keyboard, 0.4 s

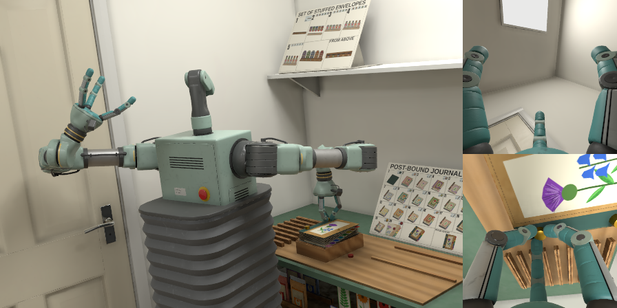R 301 643 2020, 0 100 0, -100 0 8, 12, tips 0 -13 146, 12 8 146, -14 3 146. L -360 36 1567, 64 -75 16, 76 64 -8, 142, tips 0 82 147, 71 -41 147, -71 -41 147. Base. Camera 756, -2 17 98, 99 11 0

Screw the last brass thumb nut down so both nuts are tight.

R> e44 x12 index -2 -3 -2 middle 1 10 4 L> d1 s2
